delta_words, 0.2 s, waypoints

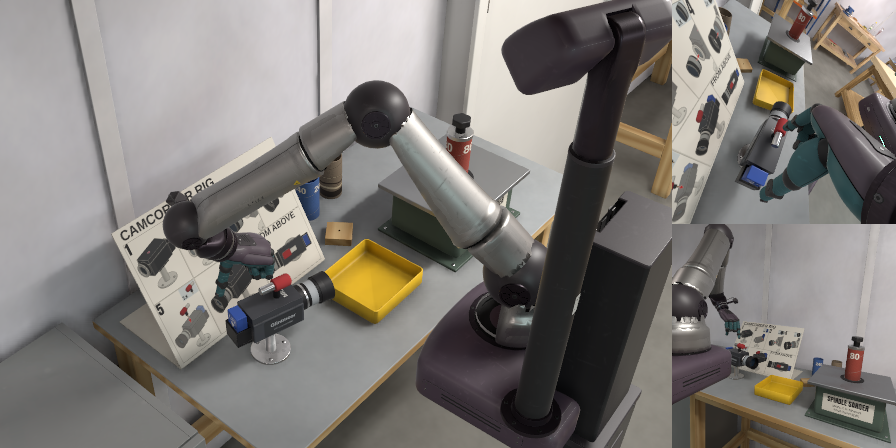R -154 1083 1138, -4 100 8, 82 -1 57, 64, tips 15 -11 123, 17 92 128, 6 43 74, -10 40 66, -22 39 59. Camera 1298, 0 64 77, 100 0 0

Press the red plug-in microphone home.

R right 1 up 41 tipleft 1 open 6t500500500i499513497m500500499l500500500
